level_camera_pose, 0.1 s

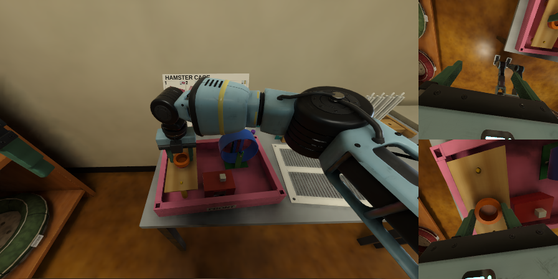R -97 391 300, -1 100 0, 99 1 11, 55. L -333 194 127, 0 100 0, 100 0 0, 110. Base. Head 0 45. Camera 1278, 0 71 71, 100 0 0
R476598325499600500599501511055 L417549282500600500600500500110 B500500500 E500500

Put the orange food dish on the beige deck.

R475599325499600500599501511045 E499500
